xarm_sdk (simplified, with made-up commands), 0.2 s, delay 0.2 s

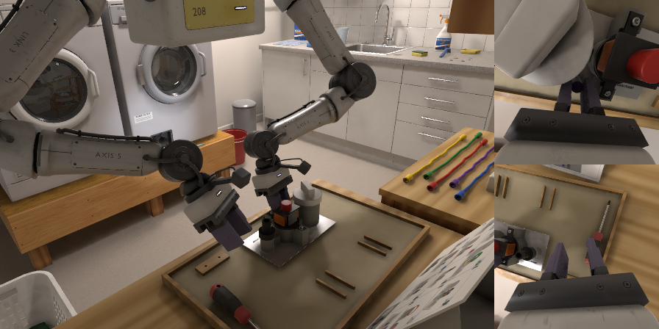R 348 -223 163, 55 25 -80, 42 -91 1, 34. L 238 31 59, 37 3 -93, 8 -100 0, 18. Base. Camera 761 -579 570, -65 62 -43, 70 71 -4
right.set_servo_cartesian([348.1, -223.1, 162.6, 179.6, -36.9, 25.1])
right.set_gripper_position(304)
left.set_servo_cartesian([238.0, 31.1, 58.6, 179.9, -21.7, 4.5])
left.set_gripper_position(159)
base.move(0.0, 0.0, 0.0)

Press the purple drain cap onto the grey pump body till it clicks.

left.set_servo_cartesian([238.0, 31.0, 46.9, 179.9, -21.7, 4.5])
left.set_gripper_position(0)
base.move(0.0, 0.1, 0.0)
